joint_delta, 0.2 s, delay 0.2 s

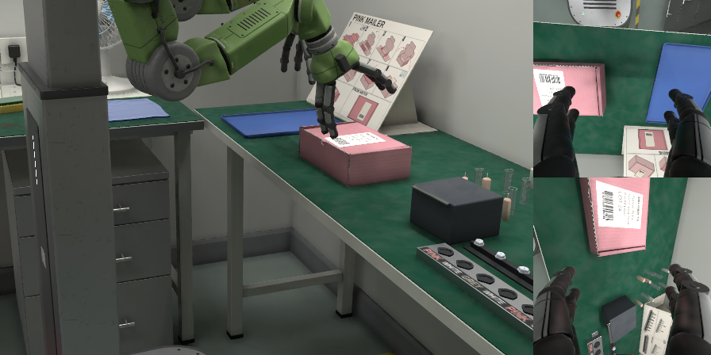R joints -14 -49 57 108 24 -101 44, 429 -147 926, 53 0 -85, 85 -1 53, 126, tips 18 -75 147, 18 74 146, -18 74 146, -18 -74 146. L joints -5 -28 89 49 54 -141 -31, 470 162 938, 2 0 -100, 1 100 0, 126, tips 18 74 146, 18 -74 147, -18 -74 146, -18 74 146. Torso joints 730. Base. Camera -348 -1409 1281, 40 86 -32, 91 -41 2

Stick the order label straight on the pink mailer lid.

done
